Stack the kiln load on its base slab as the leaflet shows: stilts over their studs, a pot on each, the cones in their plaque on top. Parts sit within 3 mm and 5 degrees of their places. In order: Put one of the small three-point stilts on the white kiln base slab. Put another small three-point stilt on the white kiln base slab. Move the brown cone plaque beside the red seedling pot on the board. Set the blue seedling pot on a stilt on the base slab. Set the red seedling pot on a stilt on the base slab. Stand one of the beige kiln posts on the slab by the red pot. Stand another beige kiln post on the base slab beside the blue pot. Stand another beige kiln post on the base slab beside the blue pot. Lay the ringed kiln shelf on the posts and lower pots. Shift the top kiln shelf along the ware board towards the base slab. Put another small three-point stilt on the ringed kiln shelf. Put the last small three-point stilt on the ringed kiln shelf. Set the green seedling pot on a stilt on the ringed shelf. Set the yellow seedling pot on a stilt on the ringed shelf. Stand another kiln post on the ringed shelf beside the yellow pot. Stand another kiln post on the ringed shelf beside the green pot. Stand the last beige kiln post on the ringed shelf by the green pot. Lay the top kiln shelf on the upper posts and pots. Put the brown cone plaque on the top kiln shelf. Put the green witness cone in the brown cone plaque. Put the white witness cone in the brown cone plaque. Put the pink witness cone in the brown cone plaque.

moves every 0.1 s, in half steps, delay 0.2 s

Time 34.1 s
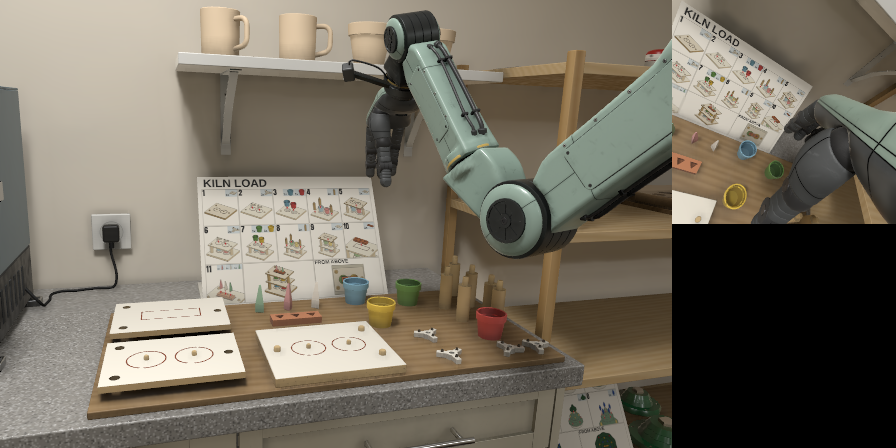C512 R519527507500600500493500600115t519487648i527625649m505626650r484626645e562531429

hold
R512500505500498500500
R529500512500494500500
R552502523500492500500
R577504533500488500500
R590504540500486500500
R593502542500484500500
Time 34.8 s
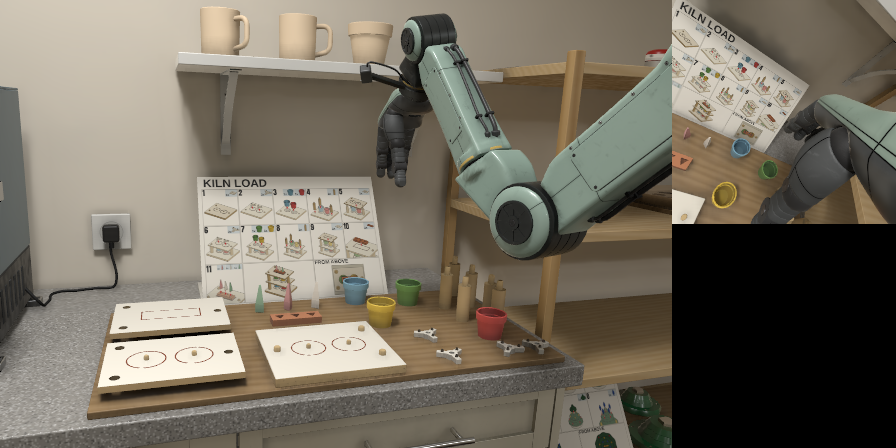C512 R530528512500600500486500599115t519487648i527625649m505626650r484626645e569533432

R591504539500484500500
R586504537500486500500
R572502531500488500500
R551500521501492502500
R529502512500496500500
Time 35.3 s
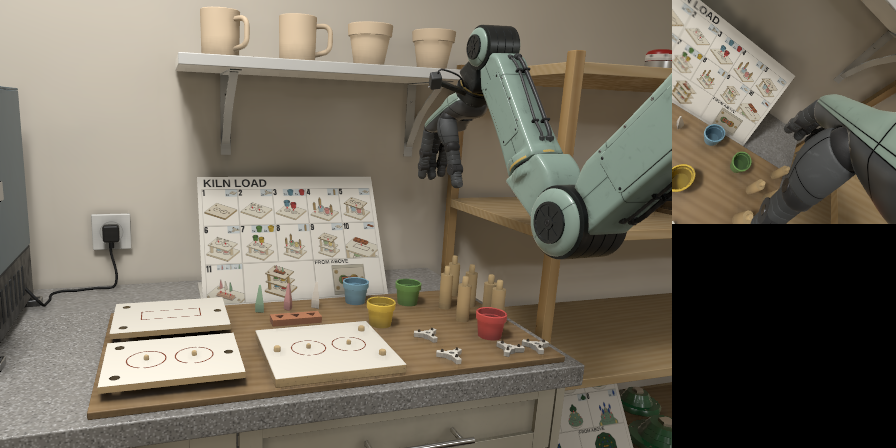C512 R554528523500600500472500596115t519487648i527625649m505626650r484626645e584533438

hold
hold
hold
hold
B500500503
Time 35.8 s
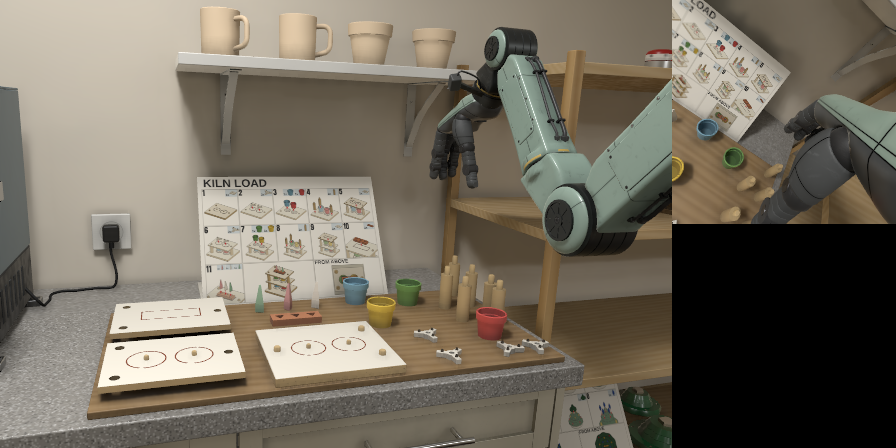C512 R557529524500600500470500595115t519487648i527625649m505626650r484626645e587533439

B499500511
B498500522
B497500533
R496498497 B496500542
R496498497 B495500549
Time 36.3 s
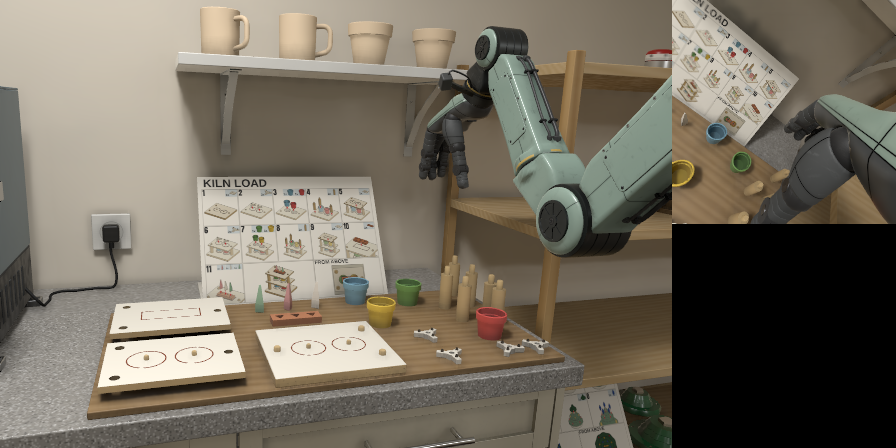C512 R547529520500600500464500593115t519487648i527625649m505626650r484626645e581533437

B494500555
B494500560
R499500498 B494500562
B494500561
B494500558
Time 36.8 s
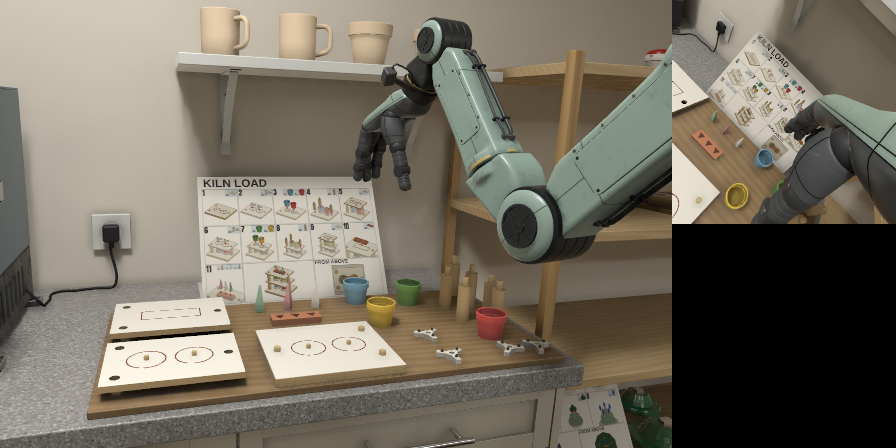C512 R512529500500600500445500584115t519487648i527625649m505626650r484626645e564533427

B494500555
B495500549
B496500541
R502500504 B496500532
B497500522
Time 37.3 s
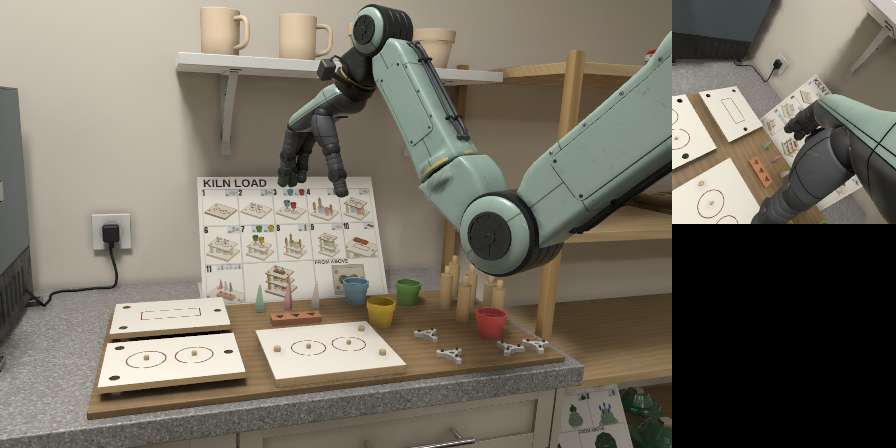C512 R485529475500600500430500571115t519487648i527625649m505626650r484626645e550533414

B499500511
R504500503
hold
R501500502
hold
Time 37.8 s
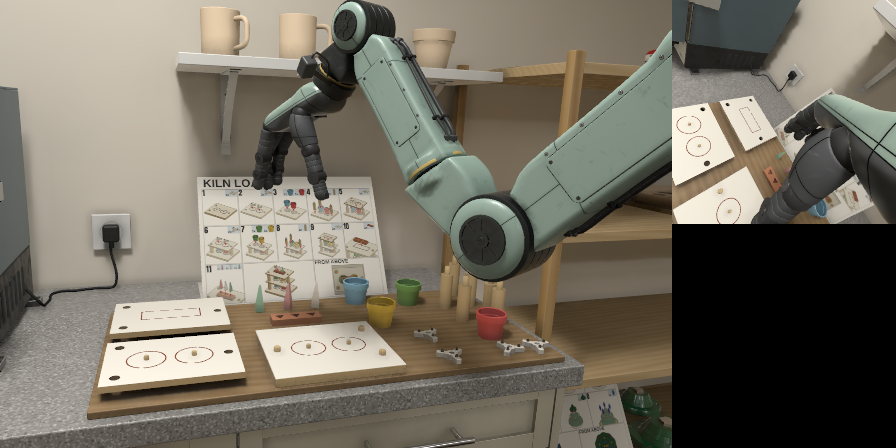C512 R480529470500600500427500568115t519487648i527625649m505626650r484626645e548533411

hold
hold
hold
hold
Ri499500500m500490500r500497500
Ri496500500m500464493r500471500
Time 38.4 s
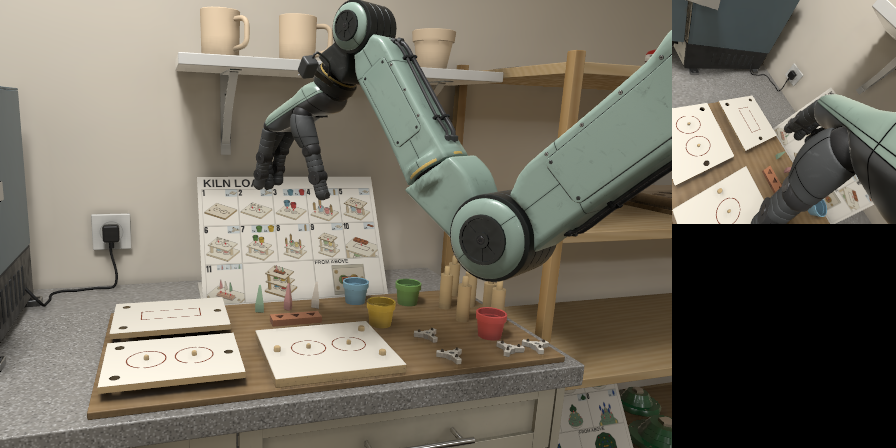C512 R481529470500600500427500568115t519487648i527625649m505626650r484626645e548533411

Ri494500499m501438469r501436480
Ri494500499m502442451r502431450
Rm503466450r503455442
Rr502485459
hold
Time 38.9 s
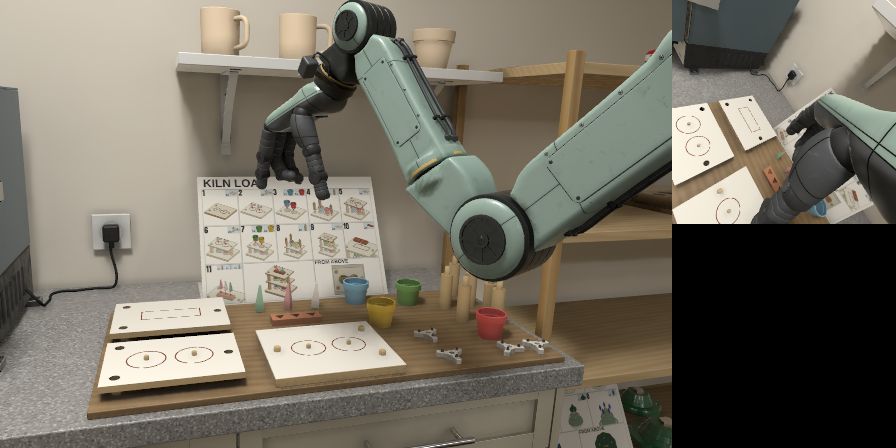C512 R481529470500600500427500568085t519487647i521625648m507558610r485554611e548533411

Rm500500497r500500493
Rr500501495
Rm500500499r500501497
hold
hold
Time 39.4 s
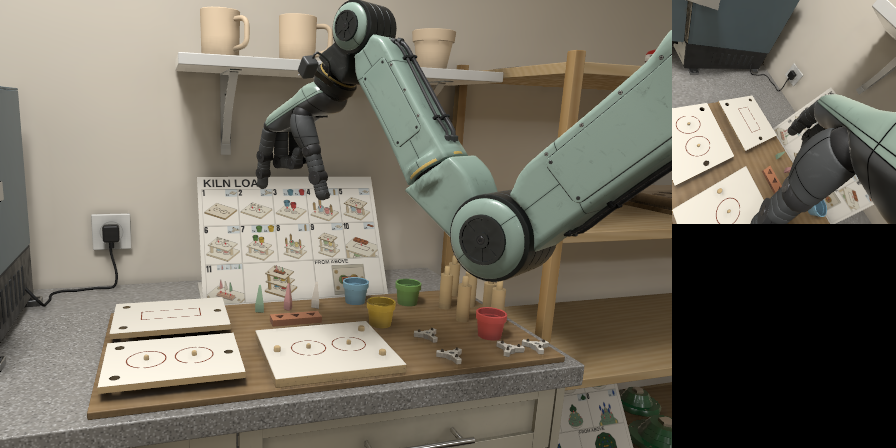C512 R480529470500600500427500568083t520487647i520625648m508553590r487548580e548533411

hold
R516512501500496500500t500501500i500496501
R535528503500492500500t500504501i500489502
R554544504500490500500t500507501i500487502
R568554506500486500500t500509501i500487501
R576562504500484500500t500510500i500489500
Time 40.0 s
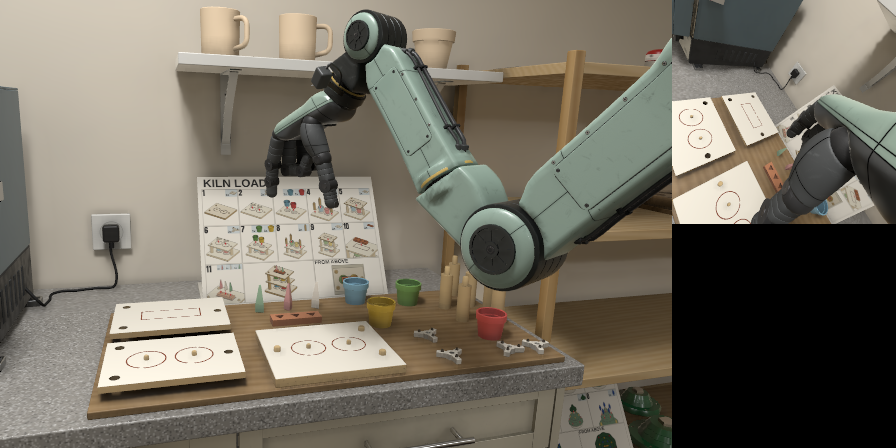C512 R487534471500600500423500564074t520491648i520615650m508553590r487548580e554538410

R579564505498484501500t500511500i500489497
R579566505498484501500t500511500i500489492
R580566507500484500500t500510499i501490486
R579566505499484498500t500510495i502491484
R579564505499482498500t501511487i501497492
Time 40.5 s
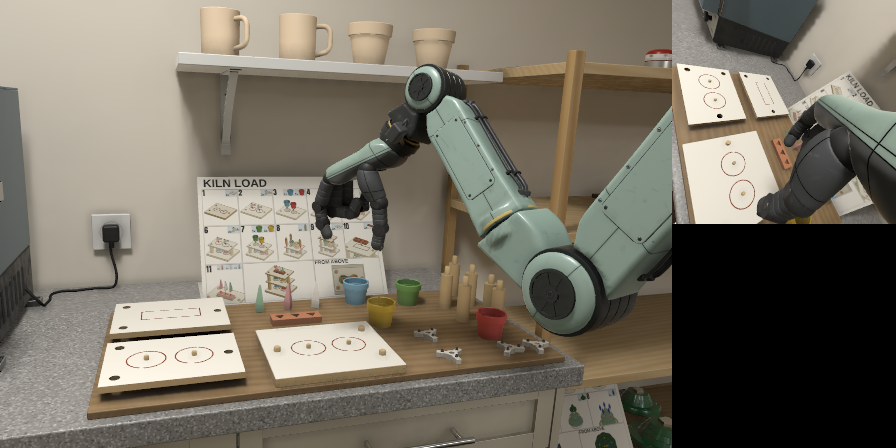C512 R509552472500600500414500551047t520508649i520595642m508553590r487548580e573549403

R579564505499482498500t502511482i501496495
R580566507500484500500t500506489i500498498
R579566505500484500500t500504492
R579566505499484498500t500500501
R576566504499484498500t501505498i501496498m500500497r500500497
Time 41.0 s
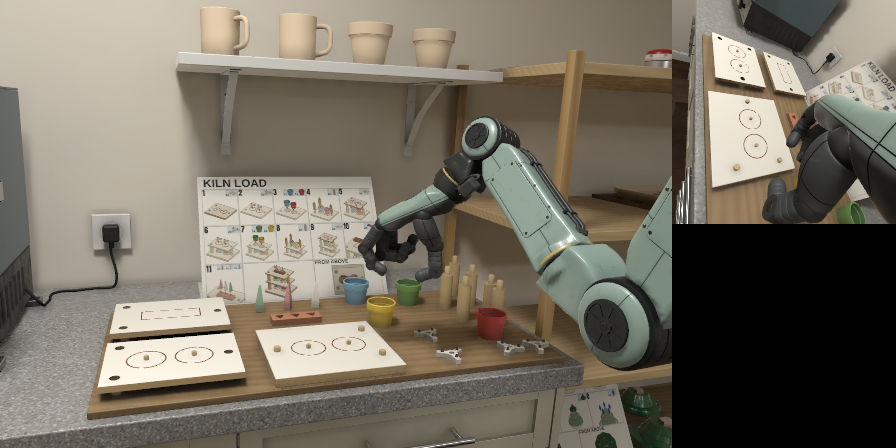C512 R531571473500600500407500536030t521522631i522589631m508553590r487548580e586554396

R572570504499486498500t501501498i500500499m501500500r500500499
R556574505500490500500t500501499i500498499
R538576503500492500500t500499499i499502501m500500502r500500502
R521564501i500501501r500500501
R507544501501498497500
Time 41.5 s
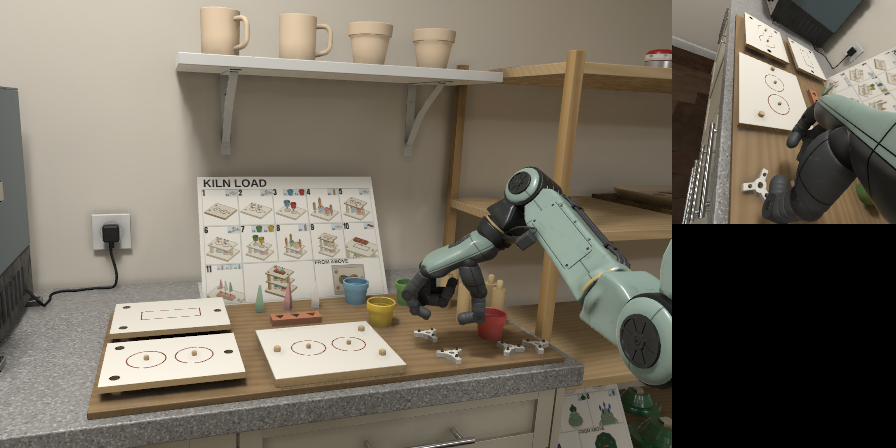C512 R548591474499600499403499524027t522524630i522587630m508553590r487548579e593557391

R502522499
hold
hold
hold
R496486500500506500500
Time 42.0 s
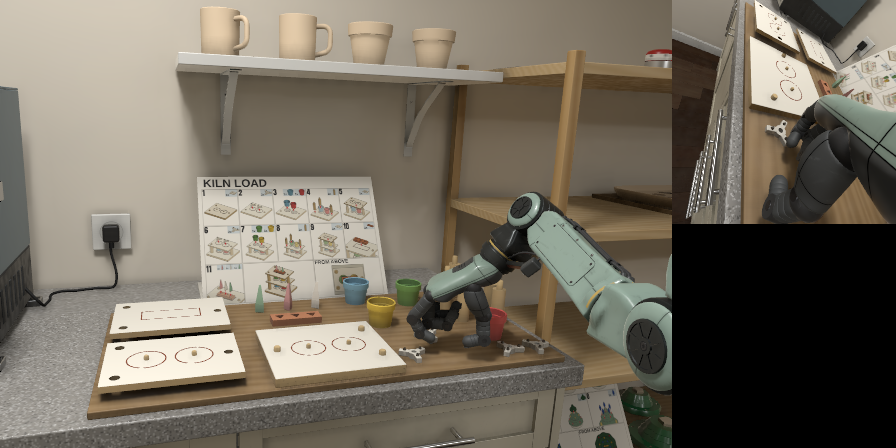C512 R550597474500600500403500524027t522524629i522588630m508553590r487548580e593557389

R493476499500514500500
R489482496500526500500
R485494496500538500500
R479498495500548500500
R475500495501556502500
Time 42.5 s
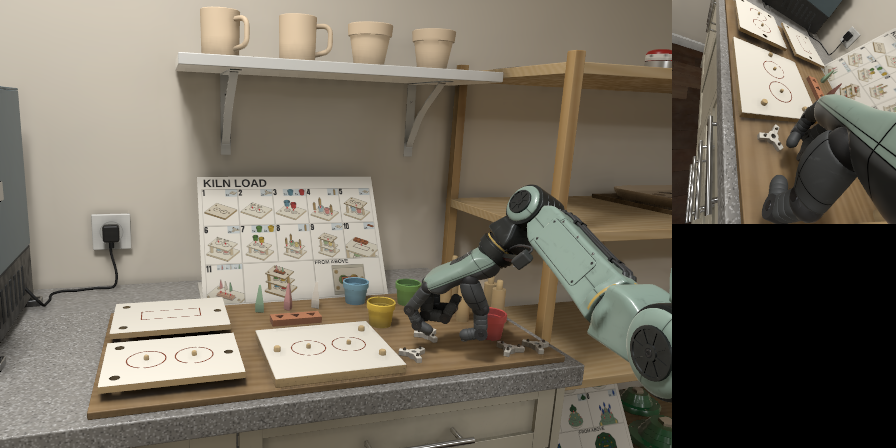C512 R547593474500600499409501542027t522524629i522588630m508553590r487548580e593558385

R473500496503560501500
R475500495502560499500
R475500495500558500500
R475500495500556500500
R478500496502550499500
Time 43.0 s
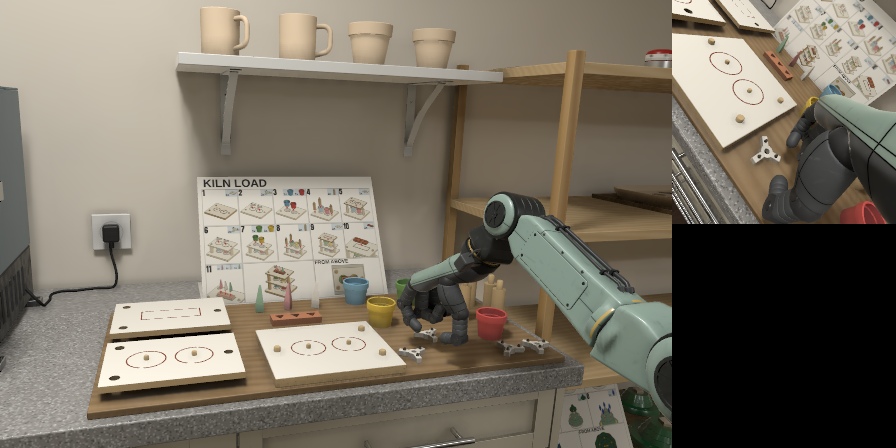C512 R540593473500600499446501584027t522524629i522588630m508553590r487548580e592560374

R482502496502542499500
R487514497500528500500
R493522499500516500500
R497516499
R499506498
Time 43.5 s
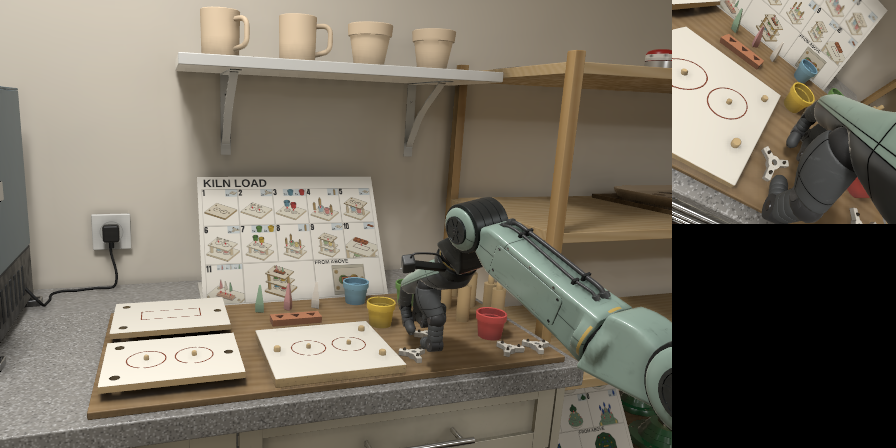C512 R536596472500600499478501597027t522524629i522588630m508553590r487548580e591560373

hold
R500500500
R500502500
R500514500
R500526500
R500526500
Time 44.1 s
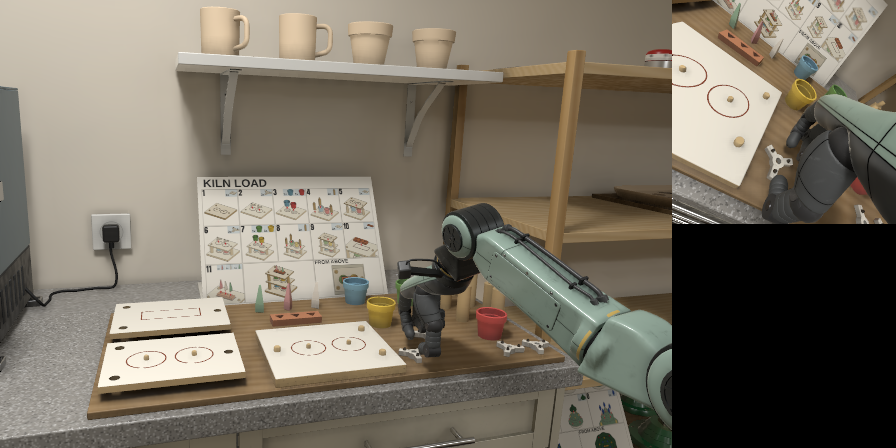C512 R536598472500600500478500597027t522524629i522588630m508553590r487548580e591560372

R502522499503500501500
R502514499
R500504500500500500500
hold
Rt500502500i500499500
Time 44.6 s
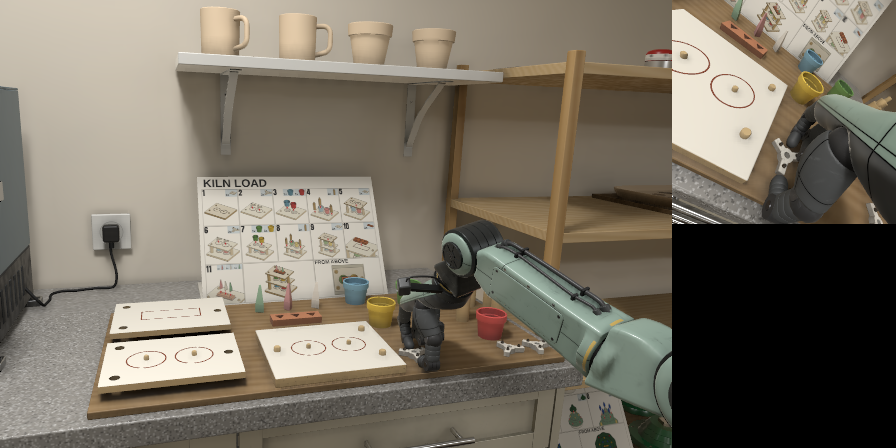C512 R536603472500600500478500597027t522524629i522588630m508553590r487548580e592560371

R500502500t500505499i500495500
hold
Rt500504500i500495501
Rt500503500i500496500
Ri500495500
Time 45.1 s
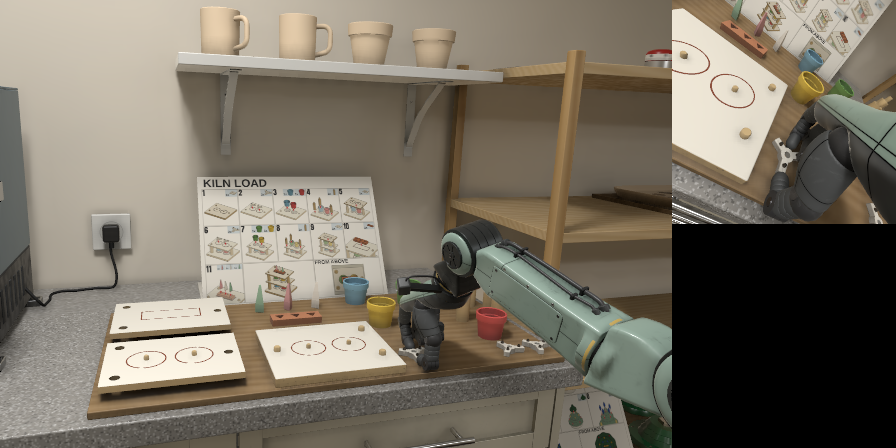C512 R536603472500600500478500597020t522528628i523583630m508553590r487548580e592560371

Rt500498500i500499500
Rt500500499i500498499m500500498r500500499
Rt501503499i501497499m500499496r500500496
hold
Rt501504499i501496499m500500496r500500496
Ri500495499m500500496r500500497
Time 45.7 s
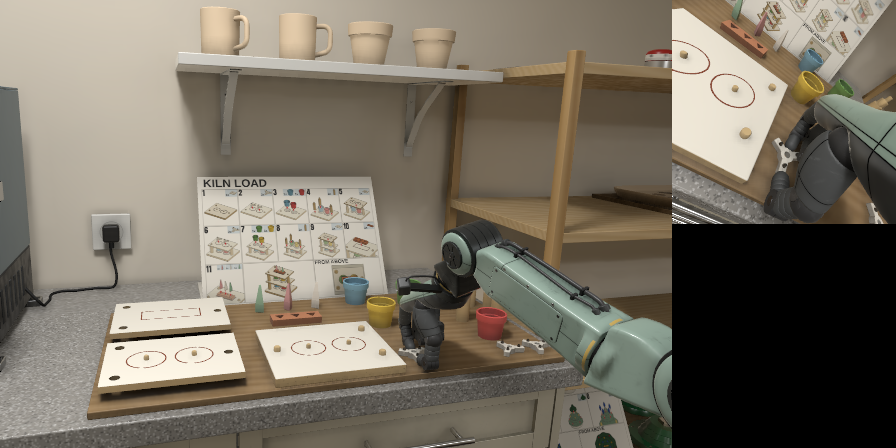C512 R536603472500600500478500597018t522530628i523581630m508552587r487548577e592560371

Rt500503499m500500496r500500497
R500498500m500500496r500501497
R498484501m500500496r500501497
R496466502500496500500
R486462503500484500500t500501499i501496499m500501497r500501497
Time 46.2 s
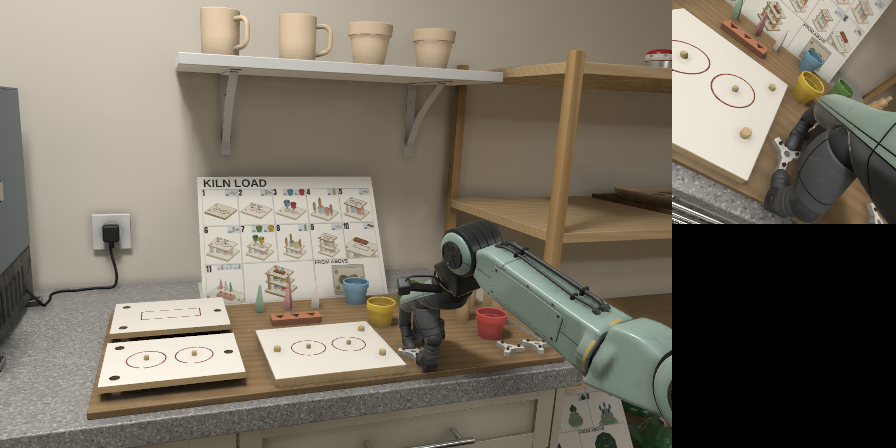C512 R536602472500600500478500597017t523531628i523581630m508552581r487549572e591560371

R473472505500470500500t499500500i500497500m500501499r500501499
R461482506500454500500i500497499m500501501r500501501
R451488509500444500500m500500503r500500502
R445492510500438500500t500501499
R445492510500436500500t500502499
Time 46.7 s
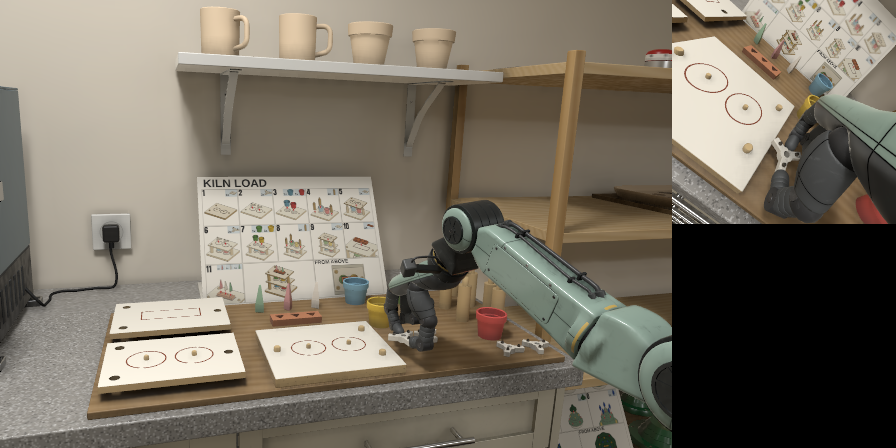C512 R529595473500600500451500587018t522530629i523581631m508553579r487550570e588559378

R445492510498436501500i500496499m500500499
R445492510499436503500t500503499i501496499m500500498r500500499
R451492509499444503500i501495499m500501497r500501498
R461496506498454501500i501495498m500501497r500501497
R475508504498470501500
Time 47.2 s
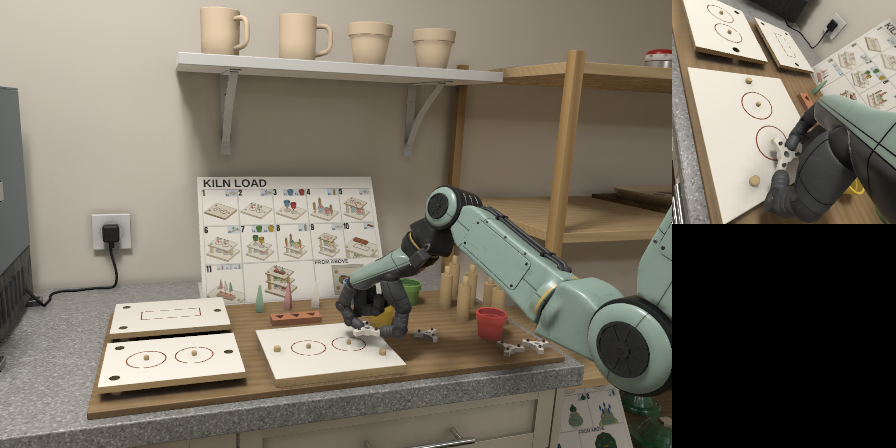C512 R514593476500600501410500544017t522530629i523581631m508553579r487550571e581554394

R487520502501486502500m500500498
R496518500501494502500
hold
hold
R500502500496502500500
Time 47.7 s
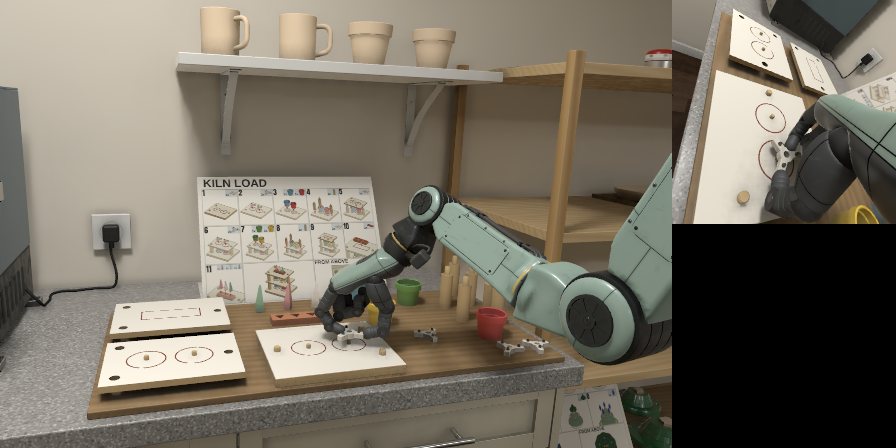C512 R509596476500600501403500525018t522530629i523581630m508554576r487551568e578552398

R499504498494504501500
R500506500
R500510500
R500510500
R499510498
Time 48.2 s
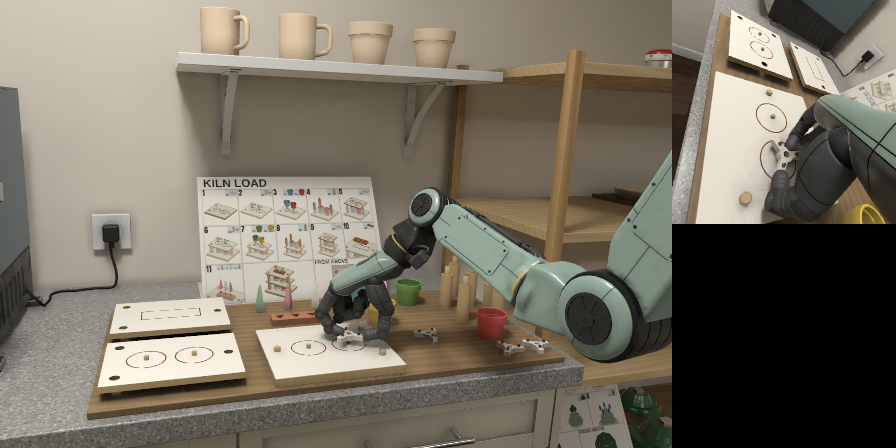C512 R509597476499600498404500527018t522530629i523581630m508554576r487551568e578552399

R500506500
R500502500
hold
hold
Rt500502499i500498499
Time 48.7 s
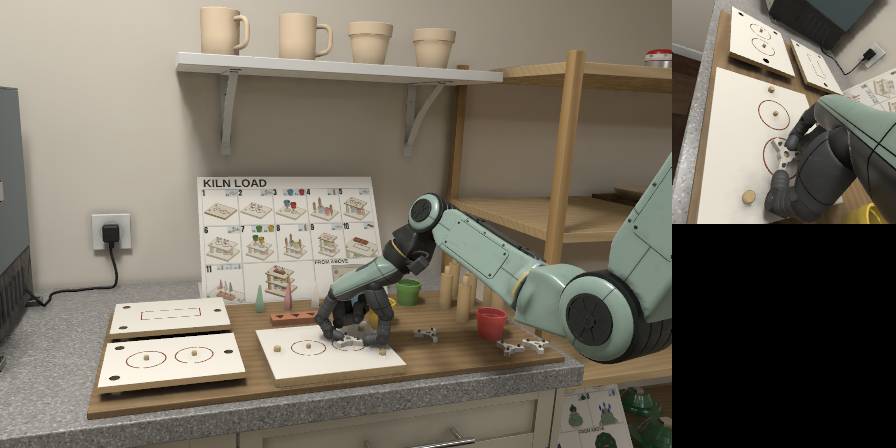C512 R509598476499600498404500527018t522530629i523581630m508554576r487551568e579552398

Rt501500500i500499500
Rt500499500i500501500
hold
Rt499498500i500501500
Rt500498500i500501500
Rt500494501i500505499m500500501r500500501
